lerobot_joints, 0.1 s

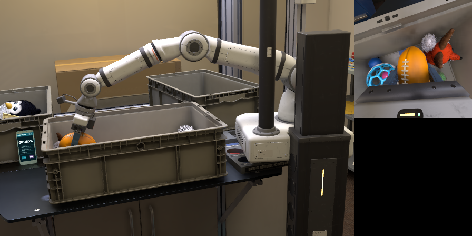R joints -94 66 48 -2 46 4, 8 811 132, 0 35 -94, 100 1 1, 67. Torso joints 561. Base. Camera -1403 472 626, 96 -2 -28, -3 -100 -5
{"j1.pos": -94.1, "j2.pos": 66.3, "j3.pos": 47.6, "j4.pos": -2.1, "j5.pos": 45.9, "j6.pos": 4.4, "grip.pos": 61, "t1.pos": 560.6, "forward.pos": 0.0, "left.pos": 0.0, "turn_left.pos": 0.0}

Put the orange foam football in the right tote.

{"j1.pos": -92.3, "j2.pos": 58.9, "j3.pos": 55.6, "j4.pos": -2.2, "j5.pos": 45.4, "j6.pos": 4.0, "grip.pos": 56, "t1.pos": 560.6, "forward.pos": 0.1, "left.pos": 0.0, "turn_left.pos": 0.0}
